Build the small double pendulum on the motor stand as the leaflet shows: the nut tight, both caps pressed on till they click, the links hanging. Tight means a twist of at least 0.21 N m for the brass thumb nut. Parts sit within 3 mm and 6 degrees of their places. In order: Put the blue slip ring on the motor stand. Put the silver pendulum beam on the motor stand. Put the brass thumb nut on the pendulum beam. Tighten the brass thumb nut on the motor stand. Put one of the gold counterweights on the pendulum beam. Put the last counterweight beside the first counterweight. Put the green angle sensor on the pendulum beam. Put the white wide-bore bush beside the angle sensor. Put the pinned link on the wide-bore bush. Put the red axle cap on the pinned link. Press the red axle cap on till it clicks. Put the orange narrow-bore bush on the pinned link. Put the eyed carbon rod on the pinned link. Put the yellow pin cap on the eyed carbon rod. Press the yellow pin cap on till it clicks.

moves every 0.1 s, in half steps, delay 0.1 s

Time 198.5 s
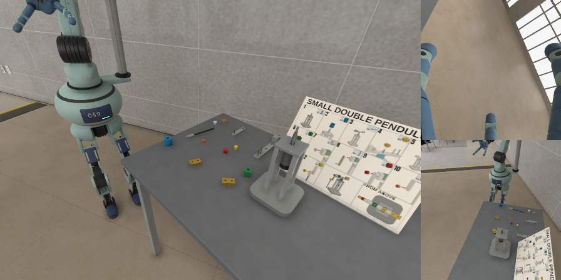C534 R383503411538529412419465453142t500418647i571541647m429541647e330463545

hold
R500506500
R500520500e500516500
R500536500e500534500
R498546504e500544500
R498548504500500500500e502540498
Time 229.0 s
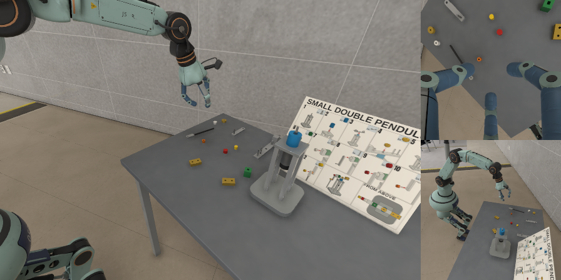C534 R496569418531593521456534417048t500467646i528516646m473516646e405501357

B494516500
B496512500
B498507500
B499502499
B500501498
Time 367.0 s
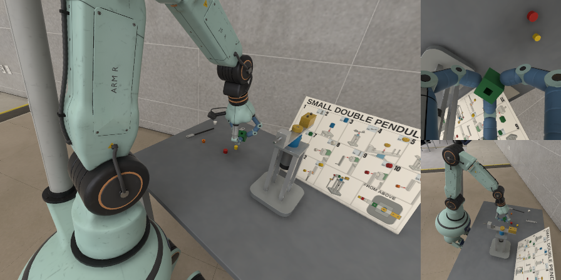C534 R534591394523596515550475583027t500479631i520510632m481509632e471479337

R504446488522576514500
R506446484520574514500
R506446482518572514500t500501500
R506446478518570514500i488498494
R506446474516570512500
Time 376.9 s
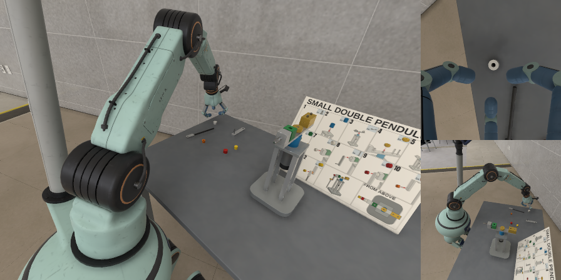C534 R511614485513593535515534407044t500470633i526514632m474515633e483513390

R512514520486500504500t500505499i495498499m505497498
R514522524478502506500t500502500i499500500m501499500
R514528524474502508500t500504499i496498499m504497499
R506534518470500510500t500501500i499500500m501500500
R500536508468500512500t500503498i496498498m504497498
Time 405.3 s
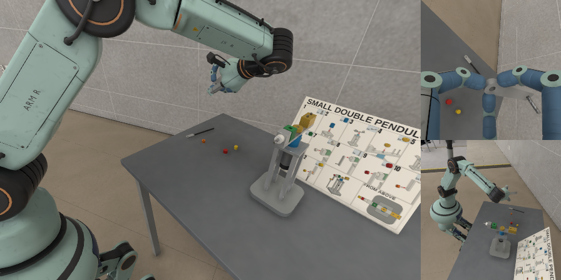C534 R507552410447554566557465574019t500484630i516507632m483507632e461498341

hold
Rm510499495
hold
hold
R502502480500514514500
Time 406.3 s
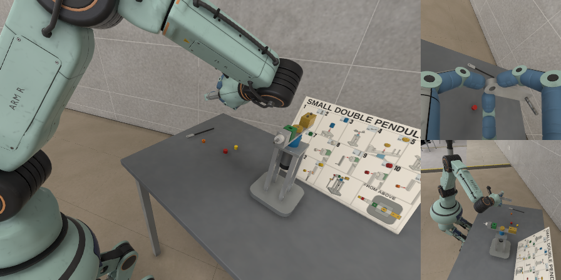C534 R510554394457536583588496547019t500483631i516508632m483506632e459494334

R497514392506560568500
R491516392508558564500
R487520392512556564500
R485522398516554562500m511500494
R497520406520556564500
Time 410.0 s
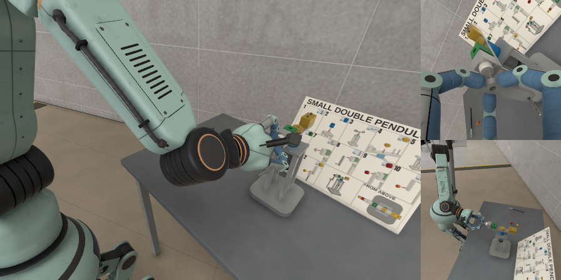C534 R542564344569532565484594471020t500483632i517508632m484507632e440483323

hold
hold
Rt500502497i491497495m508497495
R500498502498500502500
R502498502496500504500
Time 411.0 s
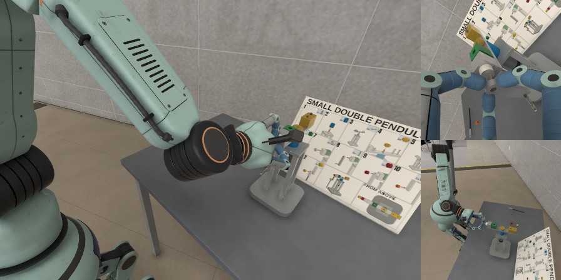C534 R543564345568534565483593469019t500484629i516508632m483506631e439482323

R506500508i491497495
R508500508
R508500508
R508500508m509500496
R506500506
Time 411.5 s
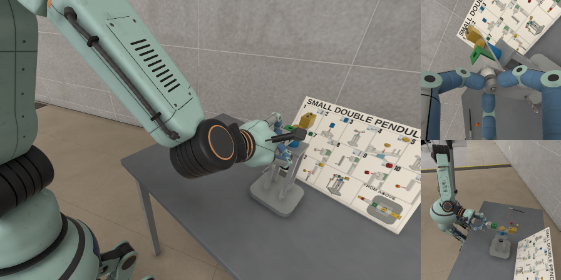C534 R545564346568534565483593469019t500484630i517508632m483506631e441483324

R504500504
R500500500m510500495
Ri491496494
hold
hold
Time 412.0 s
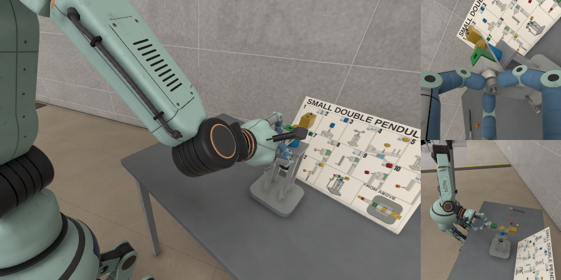C534 R546564347568534565483593469019t500484630i517508632m484506631e441483324

Ri490497494
hold
R500500502500502504500
R502498502496504510500t500499501
R502498502494504512500
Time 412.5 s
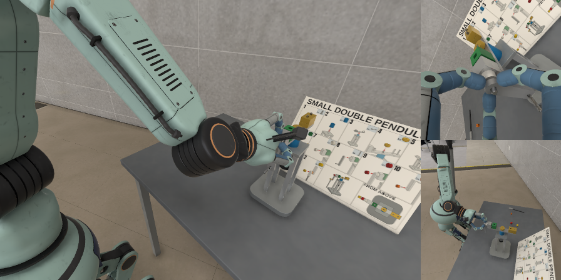C534 R546564347568535564481593469019t500484630i517507632m484507631e440483324

R504500504
hold
R502500500i489498493
R500500500
hold
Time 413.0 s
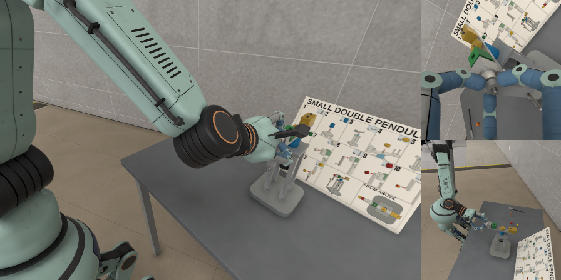C534 R546564347567540562476591467019t500484629i517507632m484507631e439482324

hold
Rt500499502
Ri488499493
hold
R502500502502502502500t500498502
R504500504502504504500
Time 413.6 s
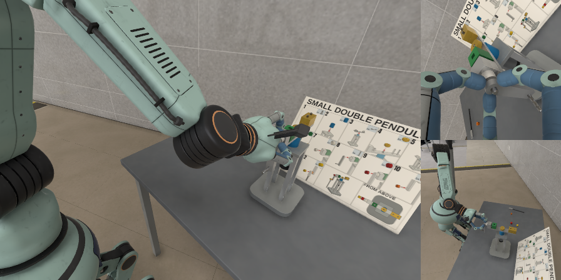C534 R545563347567540562476591467019t500484630i517507632m484507631e438482324

R504500506502502504500
R506500506m510498494
Rt500501500i491497495m508497495
R500502500
Rt500500501
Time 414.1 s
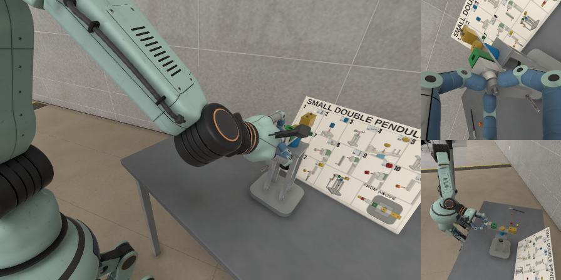C534 R546563347567541562474591469018t500485629i517508632m483507631e438482324

hold
Rm508499496
hold
hold
R502500502502498500500
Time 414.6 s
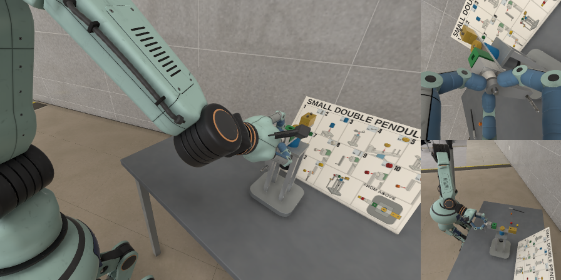C534 R546563347567541562474591468018t500485629i517508632m483506631e438482324

R502500502506494496500
R504502502508494494500
R504502504506496496500
Rm509499496
R504500506
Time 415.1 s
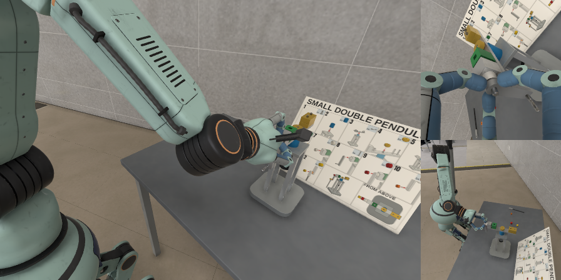C534 R546563347566536566477593472018t500486629i517508632m484506631e441483324

R506500506
R500500500t500499501
R500502500
hold
hold
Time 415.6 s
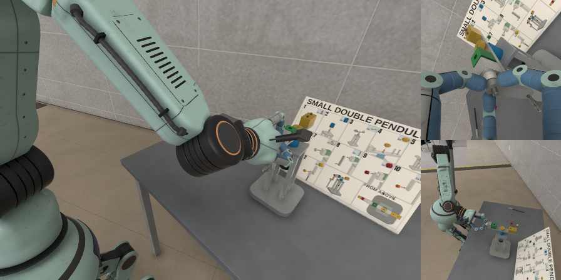C534 R546563347566536566477593472018t500486628i517508632m484507632e441483323

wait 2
Rm509500495
R502500502498502502500
R504500502496502502500
R504500504496502502500
R504500504t500499502i490497494
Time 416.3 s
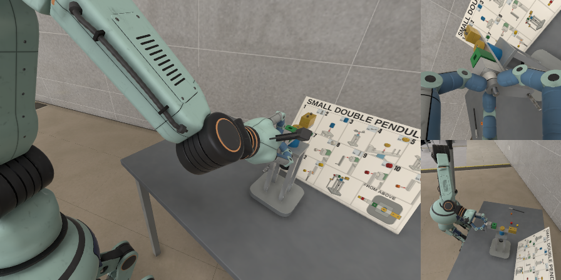C534 R546563347566537565477593471018t500486628i517507632m484507631e441483324

R504502504
R504502504t500498503
hold
hold
R502500500
hold
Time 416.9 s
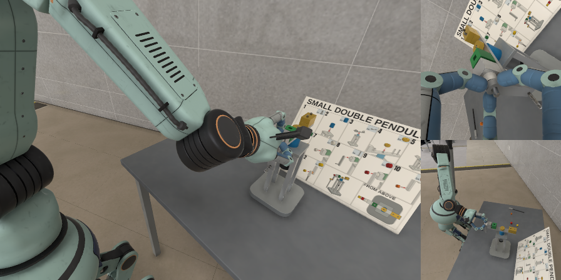C534 R546563348567538564476592470018t500486627i517507632m484507632e440483324

hold
Ri489498494m509498495
R500500500
hold
hold
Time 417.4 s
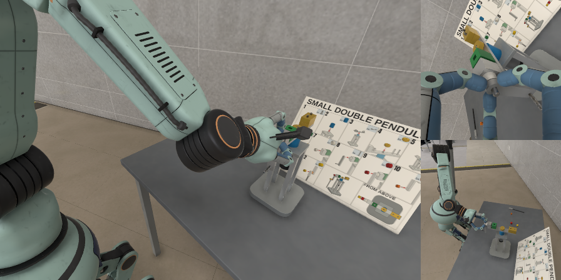C534 R546563347567538564476592470018t500486628i517508632m484507632e440483324

hold
R500500500
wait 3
Rt500499501i491498495m508499496
Ri496499498m503499498
Rt500499500i501500500m499500500
Rt500497500i503501500m497501500
Rt500495500i504502500m496502500
hold
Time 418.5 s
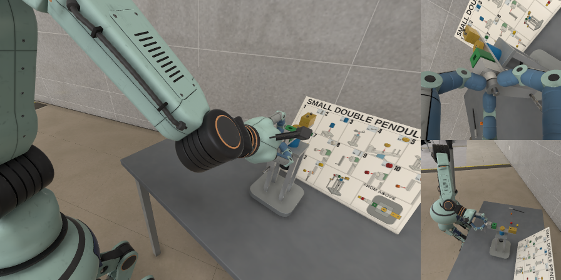C534 R546563347566538564476592470020t500484629i518508632m483507632e440483324

Rt500496502i501502501m498503501
Rt500496503i500502501
hold
R490502490i500501500m500501500
R474504478t500499501i500501500m500501500
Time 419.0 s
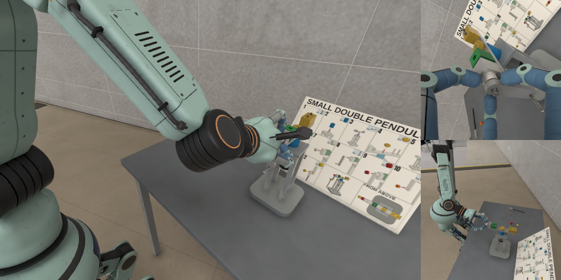C534 R546563347566538564476592470029t500478632i520511633m480511633e440483324

R450510486490486500500
R430518510476470500500
R418526528464456498500
R414532537456446498500
R420540540454442500500
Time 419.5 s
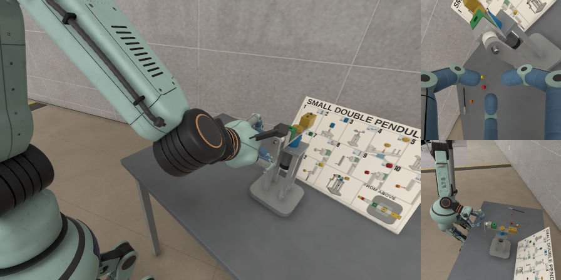C534 R531567347554548569484586452030t500477633i520512633m480512633e434481324

R426546538452440502500
R442552536450440504500
R458556540448440504500
R482560548446442502500
R506558558446446496500
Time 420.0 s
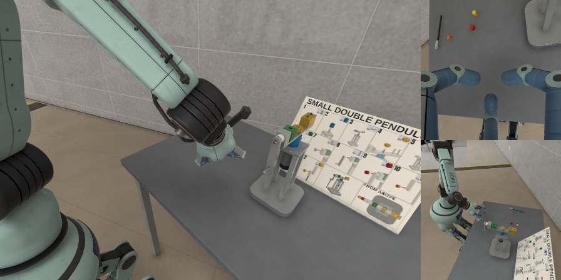C534 R512581357517579559521556420030t500477633i520512633m480512633e431480327

R524554576450448486500
R535546590458452478500
R537538602466450472500
R537532612474446468500
R529530616480442468500
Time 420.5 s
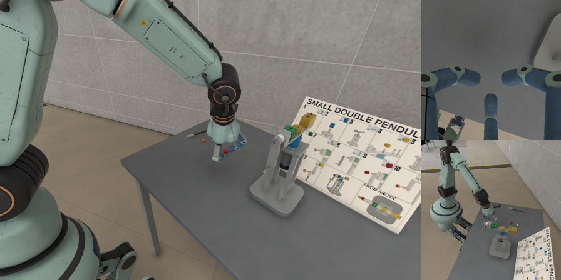C534 R518596378510596526565513426030t500477633i520512633m480512633e444487337

R521532618484434466500
R513540616484422466500
R507546610484412468500
R501546592484414472500
R498542568486426476500
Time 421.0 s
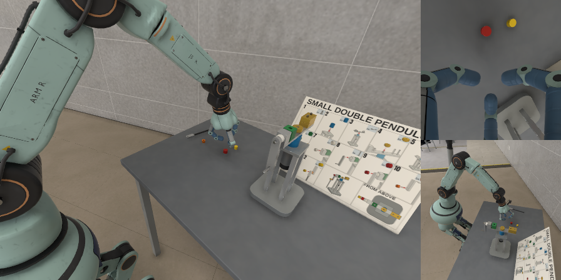C534 R523606410524595521596479484030t500477633i520512633m480512633e451497353

R496534542488442482500
R496526524492458488500
R498516510496476494500
hold
hold
